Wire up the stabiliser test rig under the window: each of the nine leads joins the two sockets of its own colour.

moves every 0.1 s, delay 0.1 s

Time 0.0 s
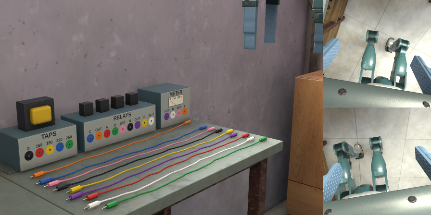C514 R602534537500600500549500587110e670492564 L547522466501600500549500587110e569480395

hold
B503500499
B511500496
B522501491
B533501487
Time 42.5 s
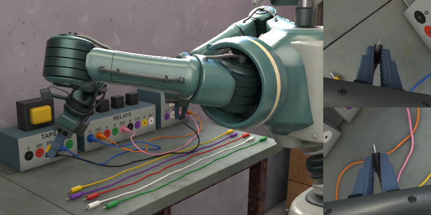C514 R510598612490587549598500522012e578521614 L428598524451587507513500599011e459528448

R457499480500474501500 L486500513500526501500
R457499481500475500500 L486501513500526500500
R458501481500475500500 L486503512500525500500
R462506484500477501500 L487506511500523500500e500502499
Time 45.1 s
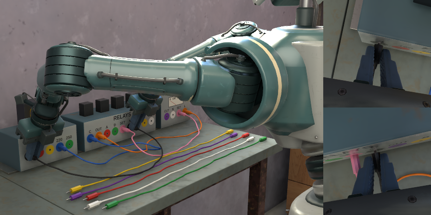C514 R476606607465587533568500573012e564532606 L413605539465588533568500573011e458532455

hold
hold
R498499503 L496500502
R501499499e503492501 L500500498
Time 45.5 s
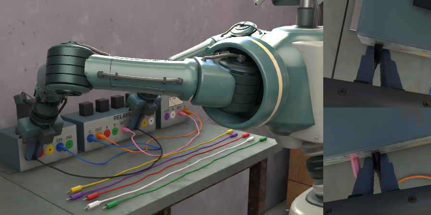C514 R476606607464587533568500573012e564532607 L413605539465588533568500573011e458532454

R502499498 L501500498
hold
hold
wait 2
R501499499500500500511 L500500499500500500512
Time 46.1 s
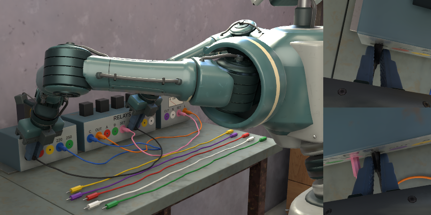C514 R476606607463586534568500573012e564530607 L413605539463586534568500573011e458532453

R501499500
hold
R501498499 L501498499500499500500
R505489496500504499500 L504489496500496500500
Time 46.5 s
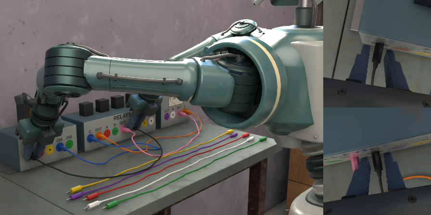C514 R477605607463586534568500573023e564530607 L413605538463586534568500573023e458532452

R510479493500508499500 L509479492500492500500
R520476494500514500500 L514476489500486500500e504486490
R530480500500519500500 L517481487500481500500
R540488506500523500500 L520489486500477500500
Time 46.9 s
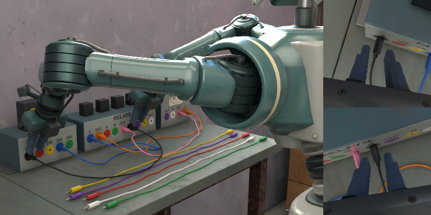C514 R485596605470586541581500559023e567523607 L418597533457586526553500585023e459528448

R545497511500525499500 L522496486500475500500
R547502514500525499500 L522500486500474500500
R548503514500526500500 L522501486500474499500
R549502514500526500500 L522502486500474499500
